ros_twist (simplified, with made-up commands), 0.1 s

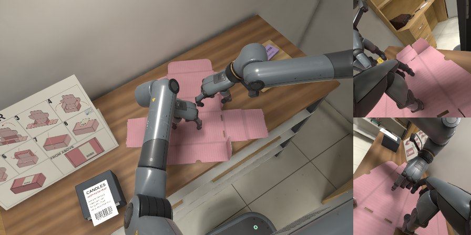R 553 -62 94, 1 1 -100, 43 90 1, 38, tips 17 10 115, 27 84 118, 6 44 75, -13 40 67. L 541 46 35, 1 1 -100, 36 93 2, 47, tips 17 -2 124, 27 -89 126, 6 -44 75, -13 -40 67. Base. Camera 158 202 858, 46 -15 -88, -43 -90 -7

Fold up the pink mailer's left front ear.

right_twist: {linear: {x: -0.058, y: 0.126, z: -0.028}, angular: {x: -0.13, y: 0.07, z: 0.00}}
right_gripper: {position: 0.059}
right_thumb: {thumb_x: -0.001, thumb_y: -0.053, thumb_z: 0.005}
right_index: {index_x: 0.003, index_y: 0.062, index_z: -0.004}
right_middle: {middle_x: 0.000, middle_y: 0.000, middle_z: 0.000}
right_ring: {ring_x: 0.000, ring_y: 0.000, ring_z: 0.000}
left_twist: {linear: {x: -0.015, y: 0.200, z: 0.047}, angular: {x: -0.11, y: 0.04, z: -0.04}}
left_gripper: {position: 0.039}
left_thumb: {thumb_x: 0.004, thumb_y: -0.032, thumb_z: -0.068}
left_index: {index_x: 0.002, index_y: 0.043, index_z: -0.068}
left_middle: {middle_x: 0.000, middle_y: 0.000, middle_z: 0.000}
left_ring: {ring_x: 0.000, ring_y: 0.000, ring_z: 0.000}
cmd_vel: {linear: {x: 0.000, y: 0.000}, angular: {z: 0.00}}
